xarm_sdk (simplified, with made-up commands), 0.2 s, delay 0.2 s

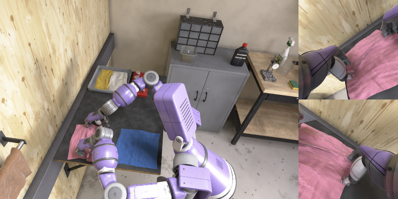R 621 -188 915, 1 0 -100, 100 -5 1, 61, tips 15 8 124, 21 84 126, 4 84 125, -12 79 122. L 602 1 943, 1 0 -100, -100 -2 -1, 29, tips 15 -26 124, 21 -69 125, 4 -72 125, -12 -71 122. Base. Camera 294 620 1980, 0 -73 -69, -99 -9 9
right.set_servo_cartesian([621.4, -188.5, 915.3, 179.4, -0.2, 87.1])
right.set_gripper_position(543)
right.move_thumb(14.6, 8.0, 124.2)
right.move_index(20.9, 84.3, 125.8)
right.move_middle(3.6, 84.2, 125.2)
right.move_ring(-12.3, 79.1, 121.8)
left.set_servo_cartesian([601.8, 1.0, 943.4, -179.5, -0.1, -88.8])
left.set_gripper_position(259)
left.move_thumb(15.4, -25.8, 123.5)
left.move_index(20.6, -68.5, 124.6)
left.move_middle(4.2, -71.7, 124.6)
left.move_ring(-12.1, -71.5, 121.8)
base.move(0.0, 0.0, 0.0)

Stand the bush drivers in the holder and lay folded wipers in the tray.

right.set_servo_cartesian([621.6, -188.5, 914.9, 179.5, -0.2, 87.0])
right.set_gripper_position(534)
right.move_thumb(14.9, 8.7, 124.3)
right.move_index(20.9, 84.5, 125.8)
right.move_middle(3.9, 83.0, 125.2)
right.move_ring(-12.3, 78.9, 121.8)
left.set_servo_cartesian([612.0, 3.2, 929.0, -179.6, -0.1, -89.9])
left.set_gripper_position(292)
left.move_thumb(15.5, -23.0, 124.3)
left.move_index(20.6, -71.0, 125.5)
left.move_middle(4.2, -71.1, 125.5)
left.move_ring(-12.1, -71.1, 121.9)
base.move(0.0, -0.1, 0.0)
